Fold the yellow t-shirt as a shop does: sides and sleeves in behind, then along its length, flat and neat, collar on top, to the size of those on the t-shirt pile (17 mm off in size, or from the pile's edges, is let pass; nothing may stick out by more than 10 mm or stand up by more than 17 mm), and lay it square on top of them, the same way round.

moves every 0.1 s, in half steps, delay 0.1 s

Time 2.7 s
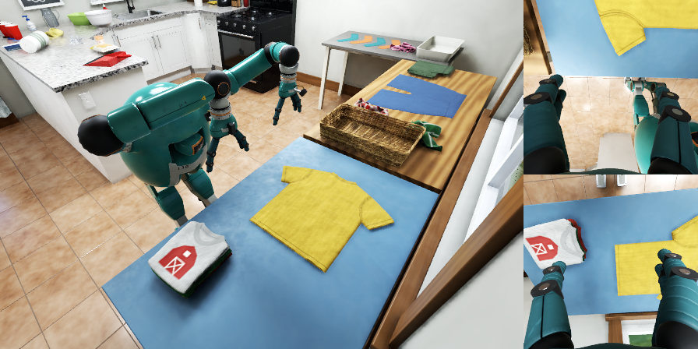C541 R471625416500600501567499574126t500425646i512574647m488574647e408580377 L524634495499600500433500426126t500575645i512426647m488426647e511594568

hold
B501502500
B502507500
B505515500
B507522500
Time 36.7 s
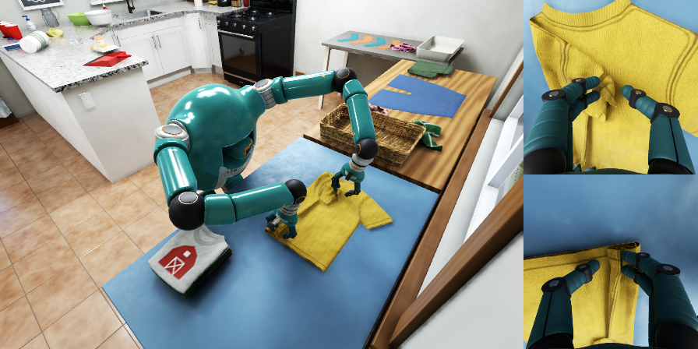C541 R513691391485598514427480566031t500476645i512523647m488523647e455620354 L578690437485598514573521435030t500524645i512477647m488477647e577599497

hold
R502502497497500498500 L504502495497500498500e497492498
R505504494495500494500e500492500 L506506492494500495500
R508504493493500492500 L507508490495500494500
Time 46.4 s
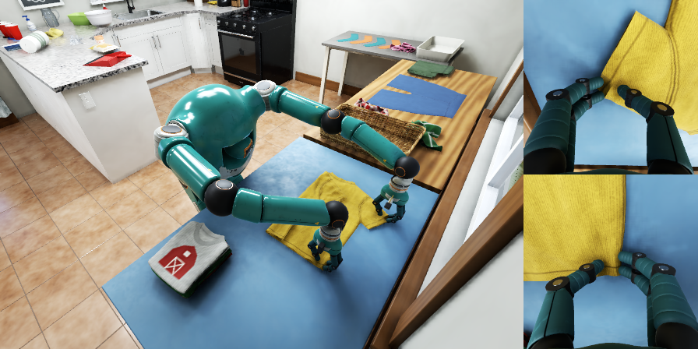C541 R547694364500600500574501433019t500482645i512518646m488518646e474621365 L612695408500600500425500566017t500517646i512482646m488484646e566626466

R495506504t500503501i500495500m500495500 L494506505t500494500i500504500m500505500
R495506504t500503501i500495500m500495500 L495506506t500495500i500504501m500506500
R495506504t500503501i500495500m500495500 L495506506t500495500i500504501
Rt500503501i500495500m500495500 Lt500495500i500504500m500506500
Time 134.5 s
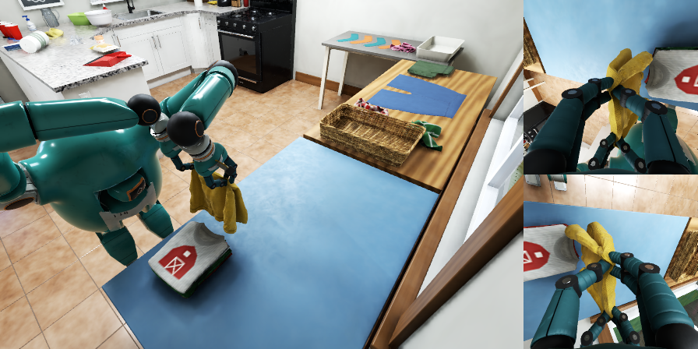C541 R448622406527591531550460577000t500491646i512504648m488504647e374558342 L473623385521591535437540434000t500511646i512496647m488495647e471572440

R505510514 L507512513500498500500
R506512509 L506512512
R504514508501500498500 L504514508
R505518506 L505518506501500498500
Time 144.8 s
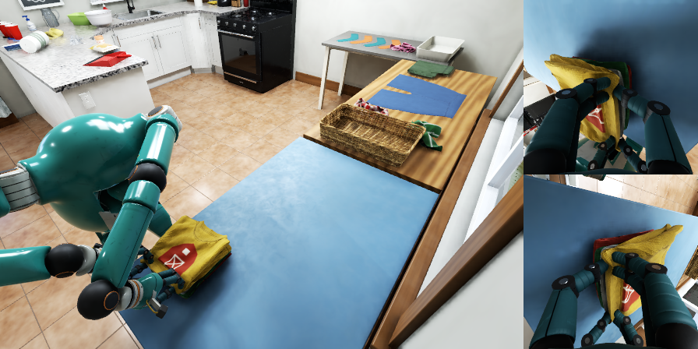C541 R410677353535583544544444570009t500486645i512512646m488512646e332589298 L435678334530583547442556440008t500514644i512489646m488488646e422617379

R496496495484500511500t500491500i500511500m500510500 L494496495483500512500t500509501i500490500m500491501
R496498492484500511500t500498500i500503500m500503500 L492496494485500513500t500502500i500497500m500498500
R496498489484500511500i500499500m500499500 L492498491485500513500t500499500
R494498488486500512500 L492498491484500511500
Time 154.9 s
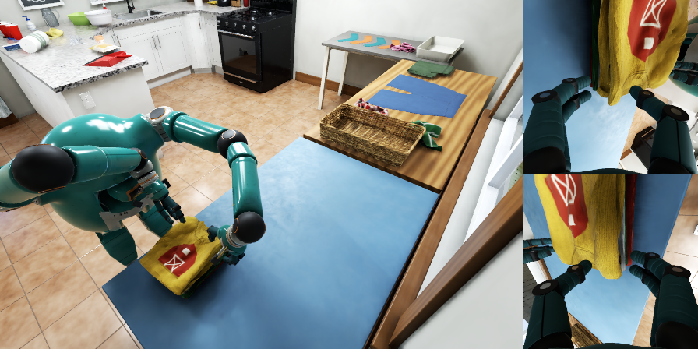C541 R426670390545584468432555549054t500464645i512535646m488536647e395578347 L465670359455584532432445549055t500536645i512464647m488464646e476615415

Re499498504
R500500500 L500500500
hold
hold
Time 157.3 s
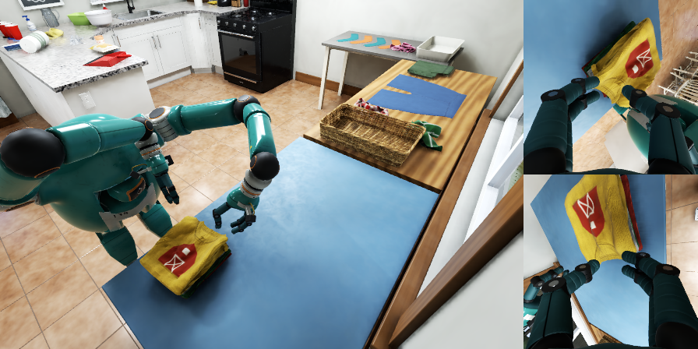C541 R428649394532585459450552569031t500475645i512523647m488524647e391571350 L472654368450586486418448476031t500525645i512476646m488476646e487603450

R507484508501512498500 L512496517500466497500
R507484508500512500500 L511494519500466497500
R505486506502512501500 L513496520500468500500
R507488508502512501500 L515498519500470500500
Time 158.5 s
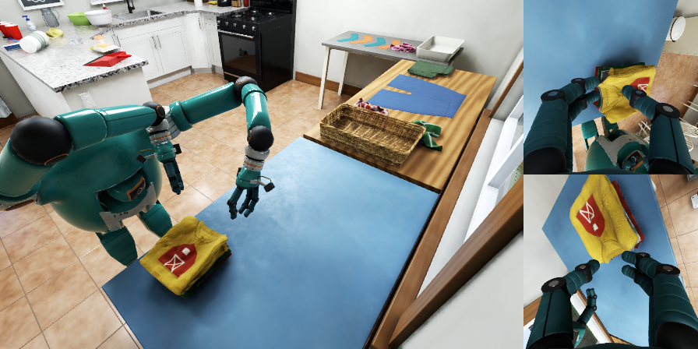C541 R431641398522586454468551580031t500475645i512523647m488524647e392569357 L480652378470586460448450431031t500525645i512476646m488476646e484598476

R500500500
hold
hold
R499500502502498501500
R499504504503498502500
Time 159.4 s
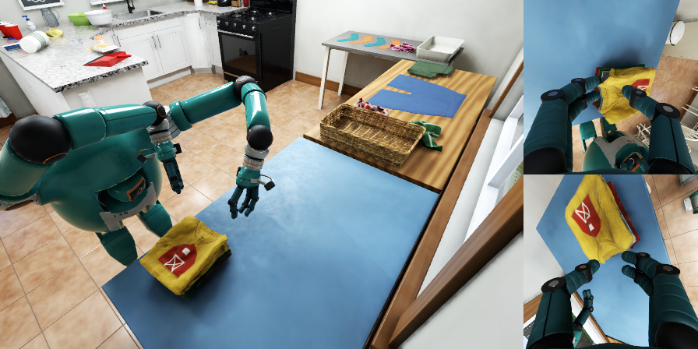C541 R430642399520588458464547581031t500475645i512523647m488524647e392569357 L481652378471586459450450430031t500525645i512476646m488476646e484598477

R491514526517488513500e494494495
R490516530519486515500e492494497
R489514534523484515500e494494495
R488512541526482515500e492492494
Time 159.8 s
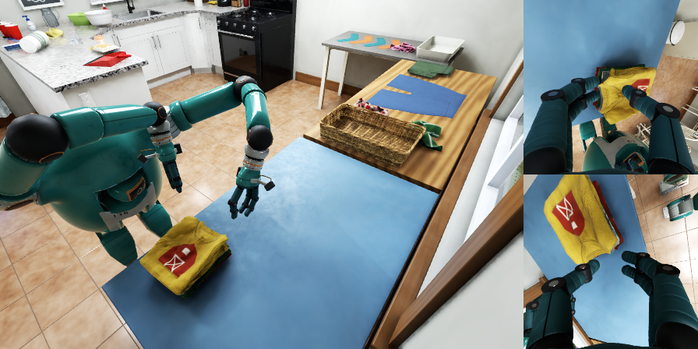C541 R428646405514594470453533582031t500475645i512523647m488524647e391568357 L481652378471586459450450430031t500525645i512476646m488476646e484598477

R488510549530480513500e492492494
R490508553534480511500e492494494
R493500558538480509500e490492493
R498492562541480506500e489490494
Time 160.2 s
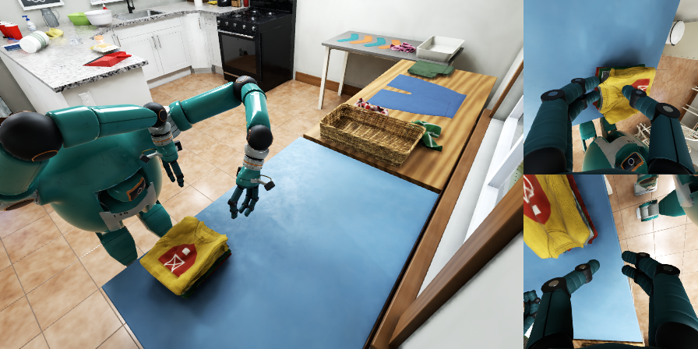C541 R425648416507599493439510578031t500475645i512523647m488524647e389566356 L481652378471586459450450430031t500525645i512476646m488476646e484598477

R505486566544480501500e489490491
R510478569546482495500e489490491 L502500501
R520468569547486491500e487490490
R529458565550490488500e486490492
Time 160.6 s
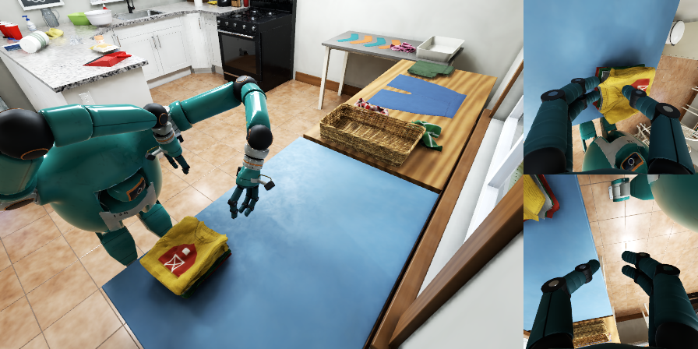C541 R426645431505597525428486568031t500475645i512523647m488524647e387564355 L481652379471586459450450430031t500525645i512476646m488476646e484598477

R538450559551500486500e486490489
R540446546549514489500e486490489
R534454531543528503500e487492490
R524470518539540522500e492494491
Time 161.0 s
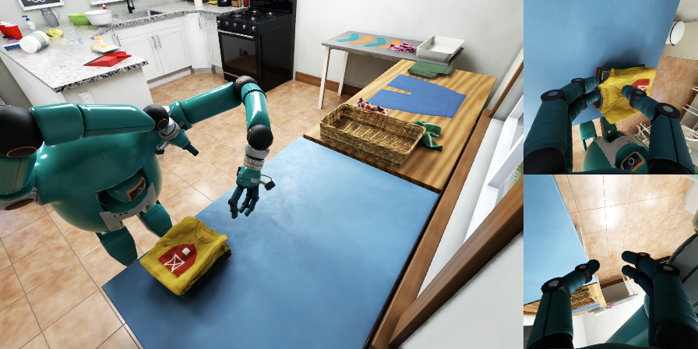C541 R434634444513581558426469560031t500475645i512523647m488524647e384562353 L481652379471586459450450430031t500525645i512476646m488476646e484598477

R516482509535548537500e495496494
R510490503533554548500e495498494
R510492497533556556500e496500492
R517486498533556553500e495498494
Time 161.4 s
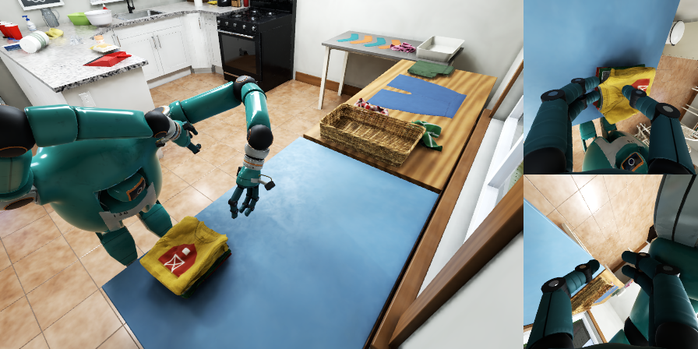C541 R438629447518567572461438568031t500475645i512523647m488524647e383561352 L481652379471586459450450430031t500525645i512476646m488476646e484598477

R530478498533556543500e493496492
R546470492534554528500e492496491
R562456482530554513500e489494489
R573450468521554499500e484492488
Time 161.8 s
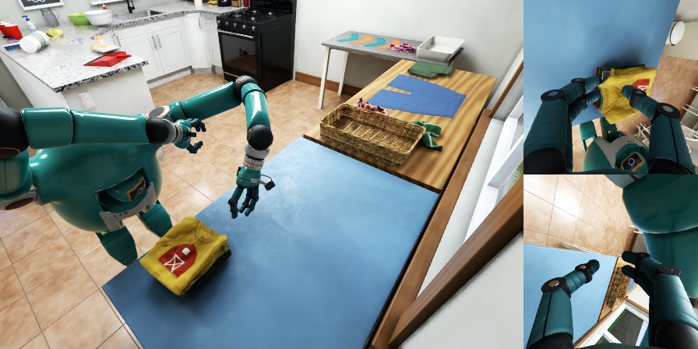C541 R444624446529556578510417555031t500475645i512523647m488524647e381560351 L481652379471586459450450430031t500525645i512476646m488476646e484598477

R575450454513554490500e483492487
R570458438504554488500e483492487
R561468423496552492500e481490485
R546482414488550499500e481490485
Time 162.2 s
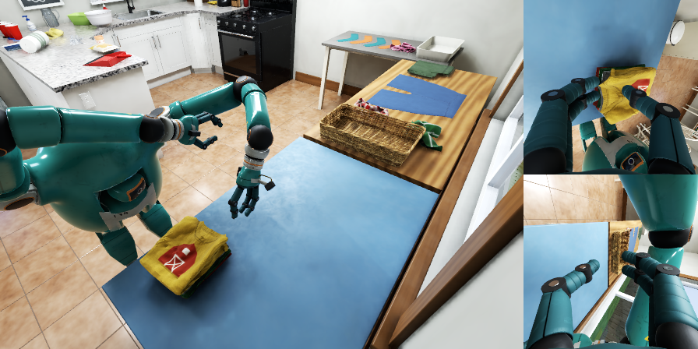C541 R461614436560546566526411539031t500475645i512523647m488524647e378558348 L481652379471586459450450430031t500525645i512476646m488476646e484598477

R527498409482548507500e483492487
R505510408479546514500e481492488
R487520412477540523500e481492488
R470528417477534530500e483494492
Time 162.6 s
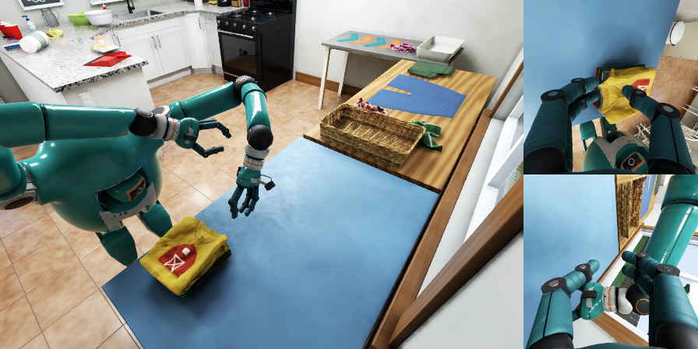C541 R468613416576554535542417537031t500475645i512523647m488524647e374556345 L481652379471586459450450430031t500525645i512476646m488476646e484598477

R457534424475528536500e488494496
R450540437471522541500e500498503
R457540454467514543500e517504513
R472542474466504544500
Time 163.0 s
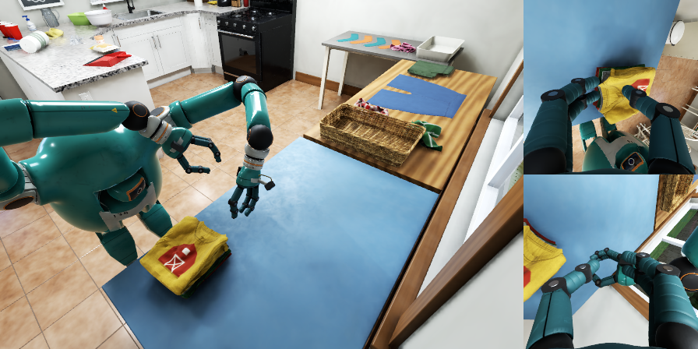C541 R459620399564576508568439539031t500475645i512523647m488524647e371555344 L481652379471586459450450430031t500525645i512476646m488476646e484598477

R490540490466496542500
R499538502467492540500e562532547
R499536512472488539500e563540546
R493534515476488537500e558540547
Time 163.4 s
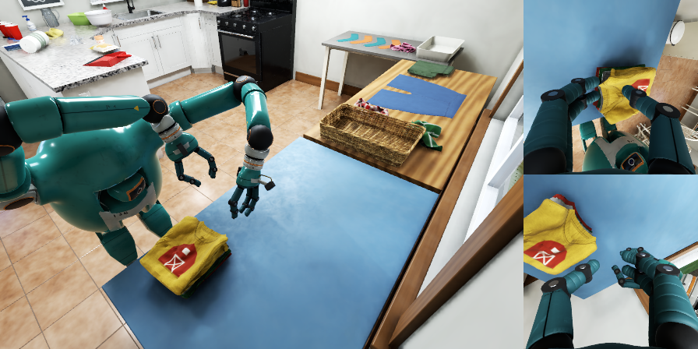C541 R455629396538591487582474552031t500475645i512523647m488524647e381560351 L481652379471586459450450430031t500525645i512476646m488476646e484598477

R489532517479486537500e549538548
R484528521484486538500e544540544
R481526521486486537500
R479522521489486534500
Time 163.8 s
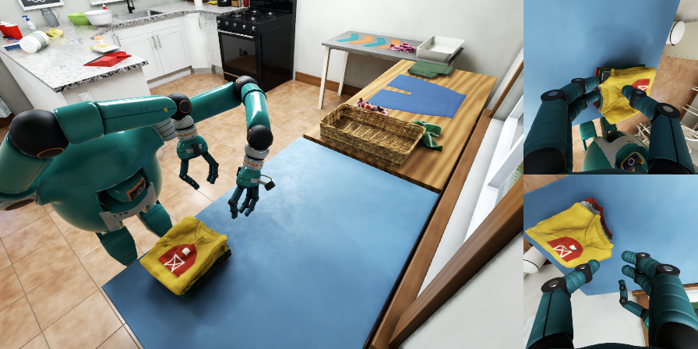C541 R452637399513596475579505562031t500475645i512523647m488524647e392568361 L481652379471587459450450430031t500525645i512476646m488476646e484598477

R479518521491486531500
R479516521494488531500
R480514520497488528500
R479510517497488523500
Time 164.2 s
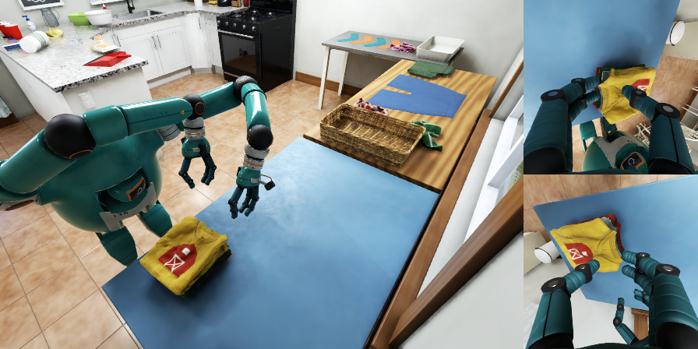C541 R447641404492595469568528568031t500475645i512523647m488524647e398575369 L481652379471586459450450430031t500525645i512476646m488476646e484598477

R482508514499490522500
R486506512498492519500
R490504510499494514500
R491504508500496510500
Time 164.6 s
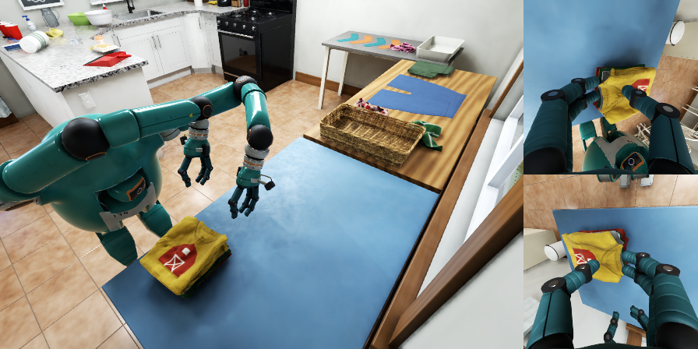C541 R442642407480592466556539573031t500475645i512523647m488524647e401580374 L481652379471586459450450430031t500525645i512476646m488476646e484598477

R494502505501498506500
R498500503500500503500
R500500500
hold
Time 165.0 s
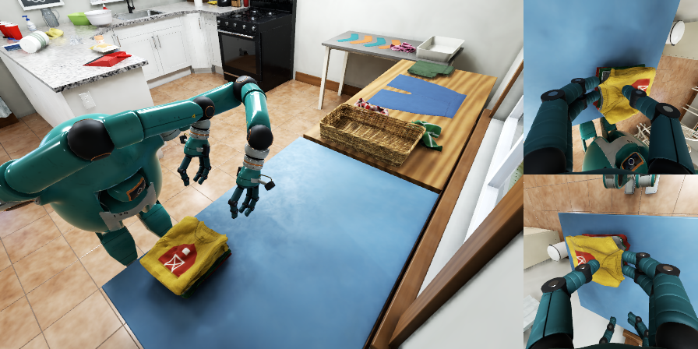C541 R441643408475591466553542574031t500475645i512523647m488524647e402582376 L481652379471586459450450430031t500525645i512476646m488476646e484598477

hold
R498502499 L498500499
R496510495 L494506495504500498500
R494520491501500498500 L488514493505500496500
R491528488504500498500 L484520491506500495500
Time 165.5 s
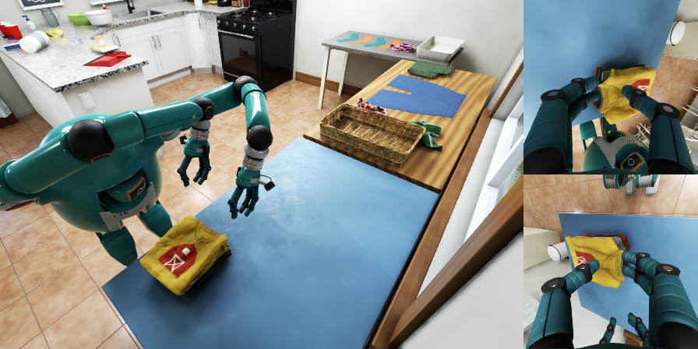C541 R441644408475591466553542574031t500475645i512523647m488524647e402582375 L480652378471587460449451429031t500525645i512476646m488476646e484598476

R490530487504500498500 L484522491506500495500
R488532486504500498500 L484522491508500493500e501492478
R488534486504500495500 L483524489509500494500e501490476
R489534484504500495500 L483524489509500494500
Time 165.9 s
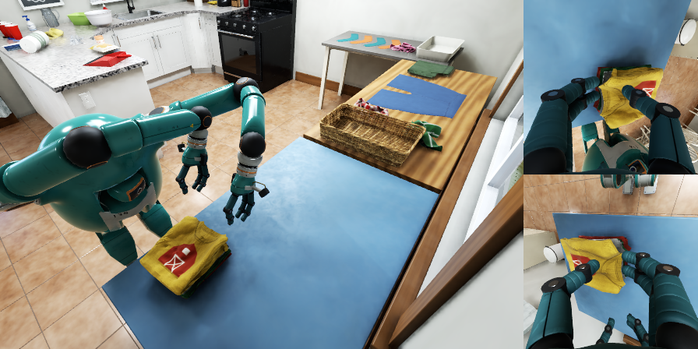C541 R439650405477592468554540575031t500475645i512523647m488524647e402583369 L477657376475590465448456427031t500525645i512476646m488476646e485597473

R489536484504498498500 L483524489509500494500
R490536487504500498500 L486522492508500493500
R490536487505500496500 L486524492508500493500
R490534487505500496500 L488522493506500495500
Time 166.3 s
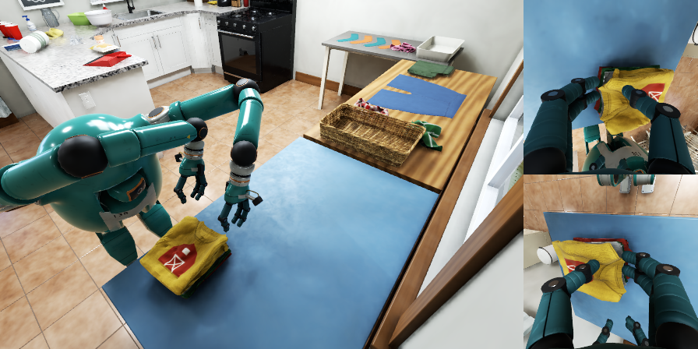C541 R436658402479593470554536576031t500475645i512523647m488524647e403585363 L474662375479593471446464424031t500525645i512476646m488476646e486596467

R490532487505500496500 L488522493506500495500
R491530488505500496500 L489520494505500496500
R493528490506500495500 L492518494505500496500
R494524491505500496500 L494516495
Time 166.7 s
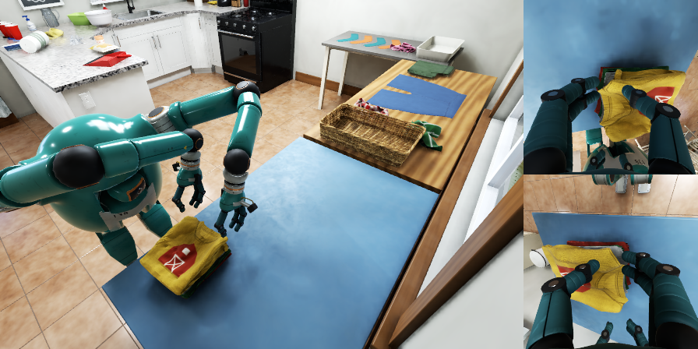C541 R434665399482595474555532577031t500475645i512523647m488524647e402587356 L471667373482595475444470423031t500525645i512476646m488476646e486597462

R495520494504500498500 L495514496502500497500
R497512498
R498504499e497494498
L500500500
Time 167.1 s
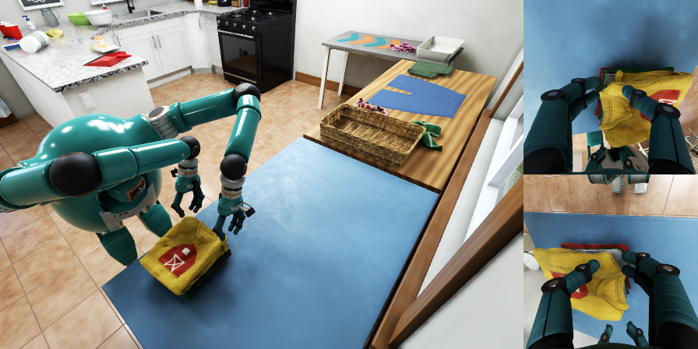C541 R434669398484596477556528578031t500475645i512523647m488524647e402589353 L470670372484596477444472422031t500525645i512476646m488476646e486597460

hold
hold
hold
R500504500 L498502499
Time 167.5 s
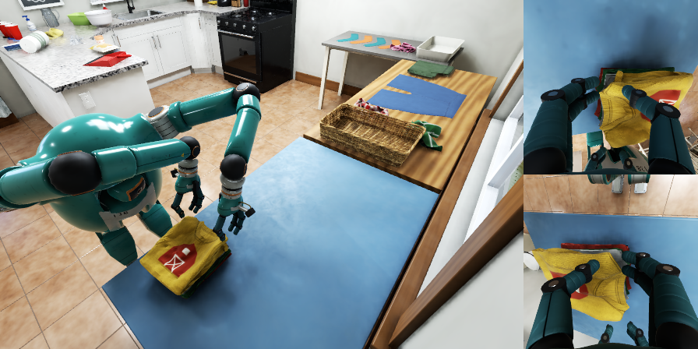C541 R433669398484596477556528578031t500475645i512523647m488524647e402588353 L470670372484596477444472422031t500525645i512476646m488476646e486597460

R498510499 L497508500
R497514498 L497514500
R497514500 L498514499
R497516500 L497514498
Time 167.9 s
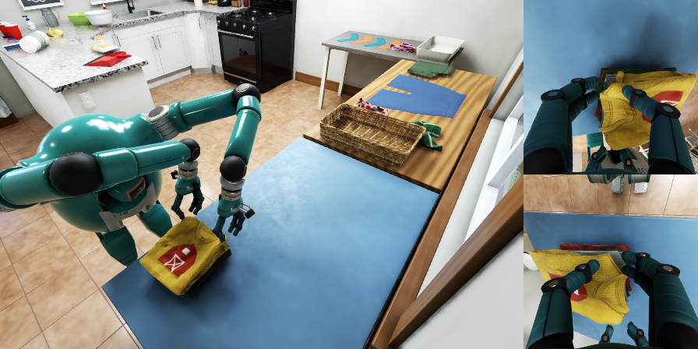C541 R433671397484596477556528578031t500475645i512523647m488524647e402589353 L470672372484596477444472422031t500525645i512476646m488476646e486597459

R497518498 L496516499
R497518498 L497516500
R497516498 L498514499
R497514500 L498512499
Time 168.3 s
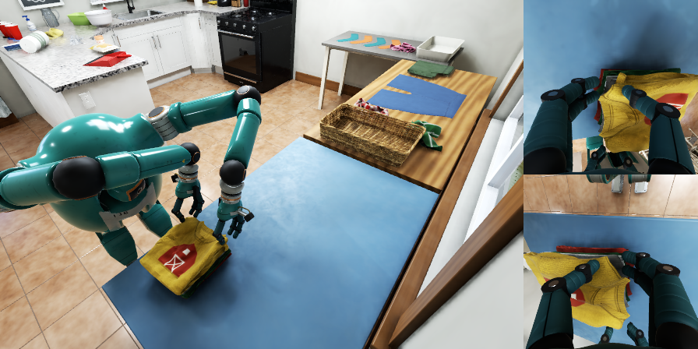C541 R433675397484596477556528578031t500475645i512523647m488524647e403591353 L469675372484596477444472422031t500525645i512476646m488476646e487599458

R497512500 L497510500
L497506500
hold
hold
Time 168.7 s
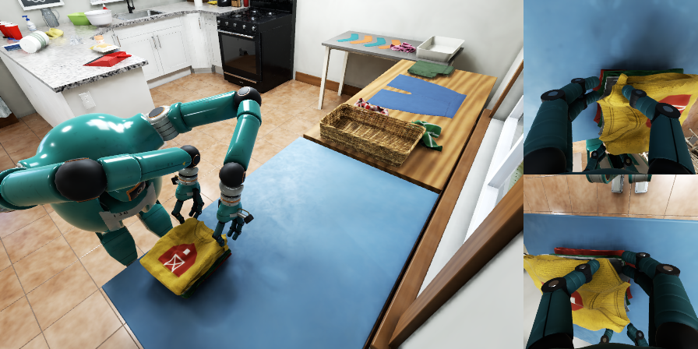C541 R432677397484596477556528578031t500475645i512523647m488524647e403592353 L468677372484596477444472422031t500525645i512476646m488476646e487600458

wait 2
R500500497t500501500i500498500m500498500 L498500499t500499500i500501500m500501500
R499500494t500505500i500495500m500495500 L497500498t500495500i500505500m500504500
R499500492 L496500495
R498498493t500505500i500495500m500495500 L496498495t500495500m500504500
R498498493t500505500i500495500m500494500 L495498496t500495500i500505500m500504500
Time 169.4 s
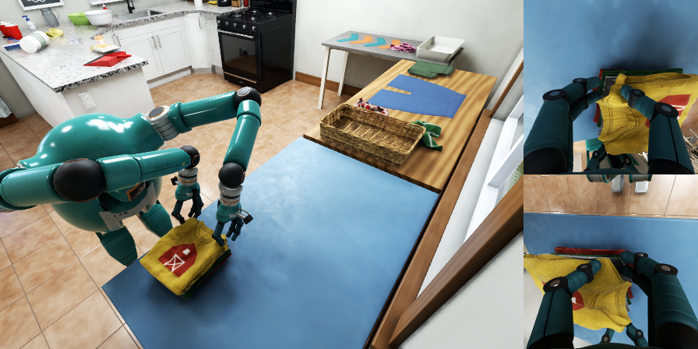C541 R432677396484596477556528578024t500479645i512520647m488520647e403592352 L468677372484596477444472422025t500522645i512479646m488479646e487600457

R498498493t500505500i500495500 L494500495t500495500i500505500m500504500
R498500493t500505500i500495500m500494500 L494500495t500495500m500504500
R496500495t500505500i500495500m500494500 L496498495t500495500i500505500m500504500
R496498495t500505500i500495500m500494500 L496498495t500496500i500505500m500504500
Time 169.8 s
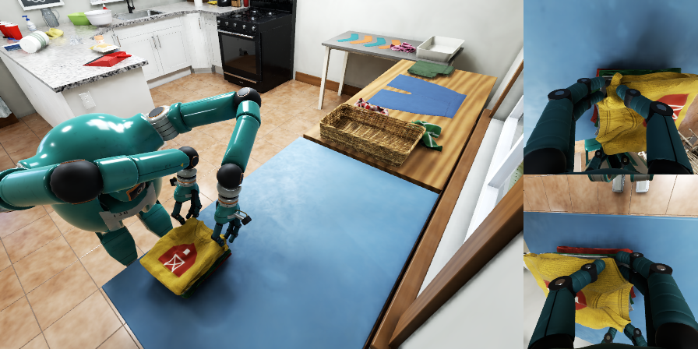C541 R431676395484596477556528578013t500484645i512515647m488515647e403591350 L467677371484596477444472422015t500516645i512484646m488483646e487600456

R496498495t500505500i500495500m500494500 L496498495t500496500m500504500
Rt500505500i500495500m500494500 L498498496t500496500i500505500m500504500
R498500499t500505500i500495500m500494500 Lt500496500i500505500m500504500
Rt500505500i500495500m500494499 Lt500496500i500505500m500504500
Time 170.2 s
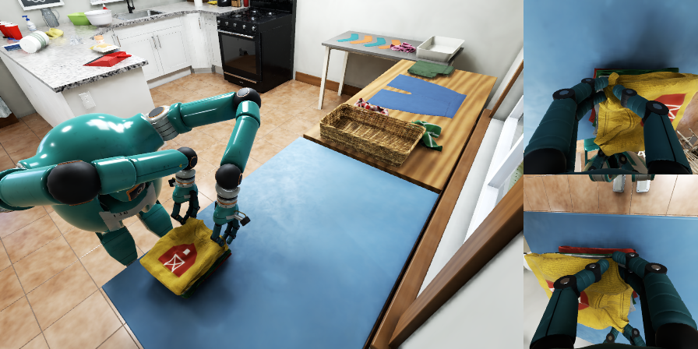C541 R431676394484596477556528578002t500490645i512509647m488508647e402591349 L466676370484596477444472422006t500511645i512489647m488487646e487599455

Rt500505500i500494500m500493499 Lt500496500i500505500m500504500
Rt500505500i500494500 L498500499t500496500i500505500m500504500
Rt500506500i500495500 Lt500496500i500505500m500505500
Rt500508497i500495498m500492497 Lt500495500i500505500m500505500
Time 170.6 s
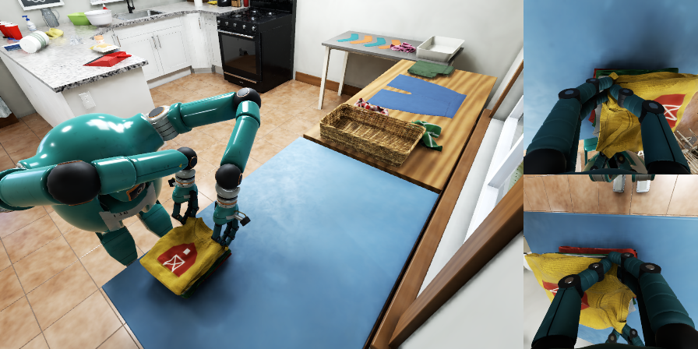C541 R431676394484596477556528578000t500493647i512504647m488506648e402591349 L466676370484596477444472422000t500507645i512495647m488491647e487599455

Rt500518490i500488493m500484492 Lt500495500m500505500
Rt500526484i500480489m500476488 Lm500507499
R498496499501500498500t500527483i500480489m500474487 L500496500t500497499m500505499
R498486499m500475487e490484493 L500488497503500500500t500489495i500510496m500510496
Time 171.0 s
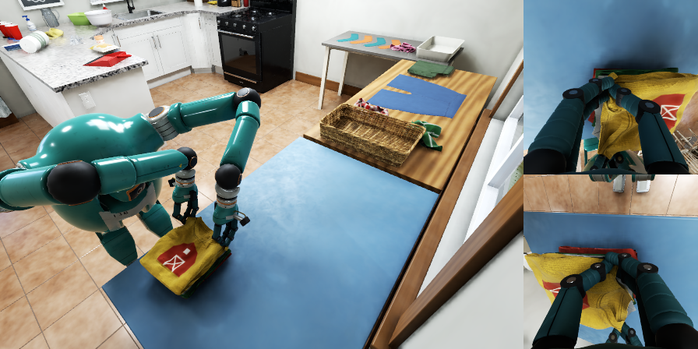C541 R431676394484596477556528578000t500496646i512500646m488505648e402591349 L466676369484596477444472422000t500506647i512497648m488493648e487599455

R498476496504500498500e489480491 L498478496504500498500t500479488i500517491m500517491
R496472495504500498500 L496472495505500496500t500472482i500522487m500523487
R495470496505500496500 L498470493
R495468496 L498470493504500498500i500519489
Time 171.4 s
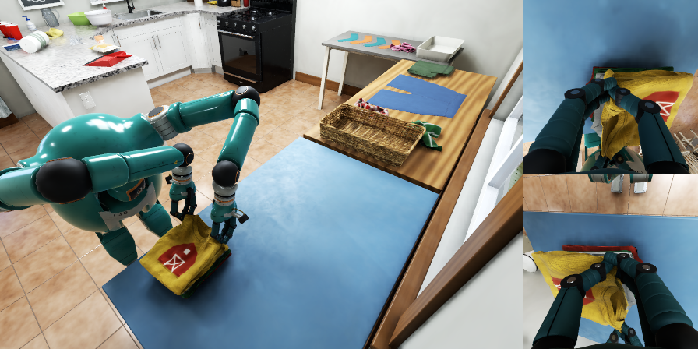C541 R430671393486597480556525579000t500496646i512499646m488505648e400587347 L466671369485597480443475421000t500504646i512501646m488494648e486597454

R496470495504500498500 L499468494505500496500
R496474495504500498500 L498472496e491478488
R497480498 L498478496502500497500e493484492
R498488499501500498500 Le496492495
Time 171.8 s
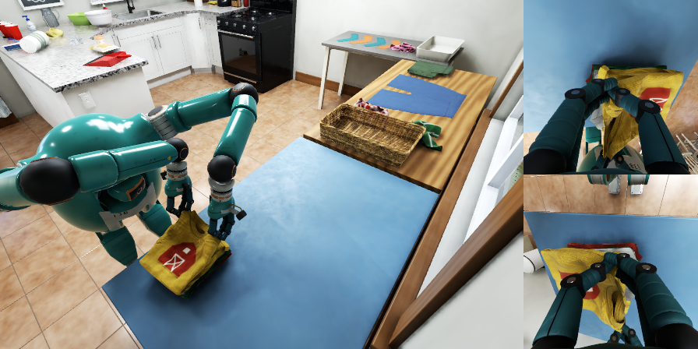C541 R429665392488598482557522579000t500496646i512499646m488505648e397584344 L465665368487598483443479421000t500503646i512501646m488494647e485594451

hold
L500500500
hold
hold
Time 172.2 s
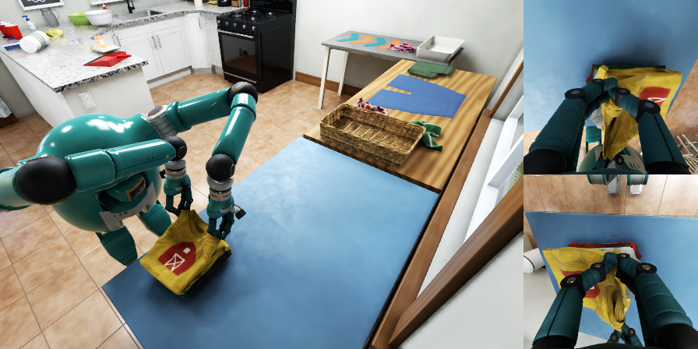C541 R429664392488598483557521580000t500496646i512499646m488505648e396583343 L465664367488598483443479421000t500503646i512501646m488494647e484593451

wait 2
R493488492501500498500 L493488490
R486476482501500496500 L486476479500500497500
R479470474 L479470474501500496500
R479468474499500494500e468472476 L478468473502498494500
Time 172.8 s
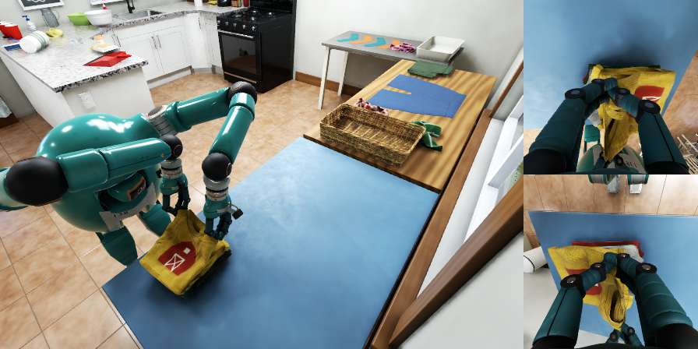C541 R427661389490598483557520580000t500496646i512499646m488505648e394581340 L463661365489598483443480421000t500503646i512501646m488494647e484592449

R481464475499498494500e465470476 L481464473500498493500
R481460475501498496500e464472475 L482460474499500494500
R481458475501500496500 L484458475499500494500
R485456476499500494500 L485456476500498493500
